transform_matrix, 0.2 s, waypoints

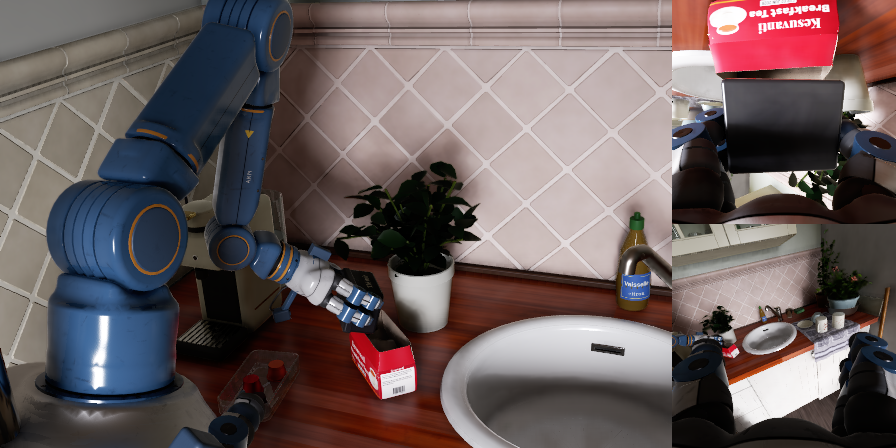R 398 -91 385, 34 94 -7, 90 -35 -25, 115, tips 0 -72 116, 15 70 117, -15 70 117. L 115 568 147, 63 53 -57, -65 76 -2, 80, tips 0 51 116, 15 -51 117, -15 -53 117. Camera 625 -460 740, -43 82 -38, 90 43 -8
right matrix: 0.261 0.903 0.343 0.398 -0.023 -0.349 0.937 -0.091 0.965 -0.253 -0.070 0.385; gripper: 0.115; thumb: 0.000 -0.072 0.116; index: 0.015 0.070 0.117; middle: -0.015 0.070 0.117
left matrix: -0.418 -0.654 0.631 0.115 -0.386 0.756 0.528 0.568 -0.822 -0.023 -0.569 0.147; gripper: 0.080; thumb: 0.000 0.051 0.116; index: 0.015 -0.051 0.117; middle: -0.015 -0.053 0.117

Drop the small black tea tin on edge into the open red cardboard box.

right matrix: 0.261 0.903 0.342 0.397 -0.023 -0.349 0.937 -0.091 0.965 -0.252 -0.070 0.385
left matrix: -0.319 -0.733 0.600 0.130 -0.397 0.679 0.618 0.579 -0.860 -0.041 -0.508 0.146; gripper: 0.065; thumb: 0.000 0.037 0.115; index: 0.015 -0.039 0.116; middle: -0.015 -0.039 0.117
